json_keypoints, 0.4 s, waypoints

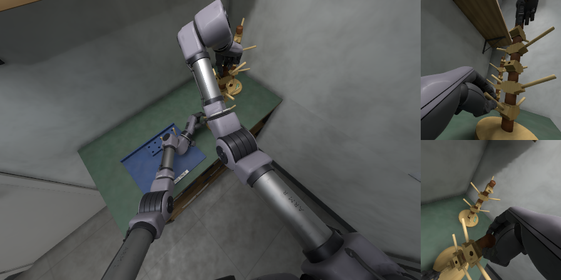R 700 -172 377, 1 0 -100, 70 -71 1, 24, tips 15 26 123, 22 66 125, 5 65 124, -12 43 56, -28 40 51. L 676 -91 97, 32 -90 -31, -76 -5 -65, 0, tips 14 -42 123, 21 -58 125, 5 -53 125, -12 -43 56, -28 -40 51. Base. Camera 222 -13 753, 43 -9 -90, -21 -98 0
{"right": {"points": [699.0, -171.1, 496.8, 684.8, -155.8, 376.6, 715.9, -187.4, 377.1], "thumb": [14.6, 26.2, 123.3], "index": [22.2, 66.3, 124.5], "middle": [5.0, 64.8, 124.2], "ring": [-11.8, 43.3, 55.9], "little": [-27.7, 40.0, 51.1]}, "left": {"points": [638.0, 16.3, 134.4, 668.9, -91.6, 90.9, 684.0, -90.7, 103.9], "thumb": [14.4, -42.0, 123.4], "index": [21.4, -58.3, 125.1], "middle": [5.0, -52.9, 124.6], "ring": [-11.7, -42.5, 55.9], "little": [-27.7, -40.0, 50.8]}, "base": [0.0, 0.0, 0.000]}

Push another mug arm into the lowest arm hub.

{"right": {"points": [698.5, -169.0, 484.7, 688.1, -158.6, 364.7, 709.0, -179.8, 364.8], "thumb": [19.3, 53.3, 114.3], "index": [21.2, 51.6, 119.9], "middle": [5.0, 52.3, 119.6], "ring": [-11.7, 43.4, 56.0], "little": [-27.5, 40.0, 51.1]}, "left": {"points": [638.8, 14.3, 133.1, 669.0, -93.6, 88.8, 684.1, -92.9, 101.8], "thumb": [17.1, -53.9, 119.3], "index": [20.4, -46.1, 120.4], "middle": [5.0, -52.0, 124.1], "ring": [-11.6, -42.6, 55.8], "little": [-27.3, -39.3, 51.3]}, "base": [0.1, 0.0, 0.000]}
